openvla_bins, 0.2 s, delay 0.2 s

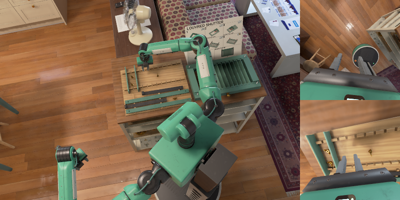R -34 -229 1714, 2 49 87, 99 -15 6, 24. L -369 348 1258, 10 46 88, 68 -68 28, 52. Base. Camera 1504, -10 -46 -88

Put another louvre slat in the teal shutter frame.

110 130 134 129 132 126 56 128 128 128 128 128 128 121 128 128 128
